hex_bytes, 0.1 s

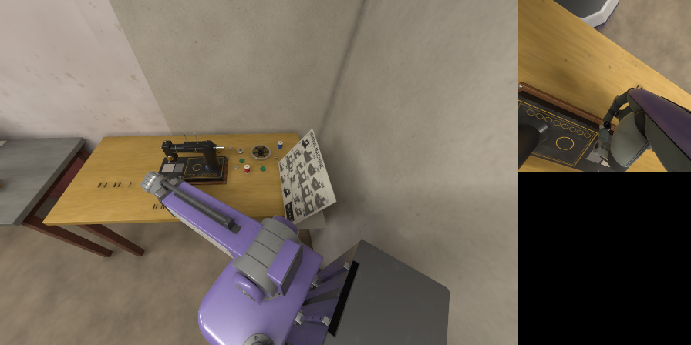R -382 754 531, 7 42 90, -17 90 -40, 0, tips 18 36 104, 20 59 104, 7 32 70, -8 29 64, -17 31 56. Base. Head -55 52. Camera 1669, 0 79 62, 100 0 0

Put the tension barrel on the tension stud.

6F37A989394975987BFFF800800800800800800800800800800800800800800800800800800800800
